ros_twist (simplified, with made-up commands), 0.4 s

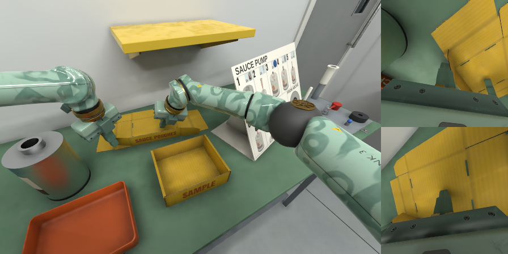R 665 72 17, 29 42 -86, 24 -90 -36, 0. L 551 219 48, 8 -9 -99, 81 -58 11, 0. Base. Camera 196 -6 412, 75 -5 -66, -7 -100 0

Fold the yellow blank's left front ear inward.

right_twist: {linear: {x: 0.000, y: 0.000, z: 0.000}, angular: {x: 0.00, y: 0.00, z: 0.00}}
right_gripper: {position: 0.000}
left_twist: {linear: {x: 0.128, y: -0.036, z: -0.017}, angular: {x: -0.31, y: 0.00, z: 0.42}}
left_gripper: {position: 0.000}
cmd_vel: {linear: {x: 0.000, y: 0.000}, angular: {z: 0.000}}
